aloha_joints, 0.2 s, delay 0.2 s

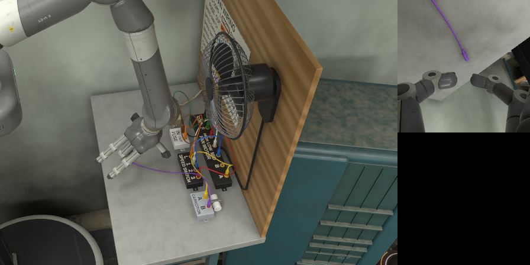R joints 6 58 -9 110 34 45 89, 459 -17 90, -20 36 -91, -91 -42 3, 20, tips 0 -23 158, 30 123 159, 0 21 160, -30 125 157. Torso joints 958. Base. Camera 222 -960 1211, 30 61 -73, 93 -37 7
[0.106, 1.018, -0.165, 1.920, 0.585, 0.783, 1.558, 0.13, 0.000, -0.023, 0.158, 0.030, 0.123, 0.159, 0.000, 0.021, 0.160, -0.030, 0.125, 0.157, 0.958, 0.000, 0.000, 0.000]

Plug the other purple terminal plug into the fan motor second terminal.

[-0.043, 1.136, -0.188, 1.806, 0.399, 0.784, 1.504, 0.13, 0.000, -0.022, 0.158, 0.030, 0.125, 0.156, 0.000, 0.021, 0.160, -0.030, 0.125, 0.157, 0.958, 0.000, 0.000, 0.000]
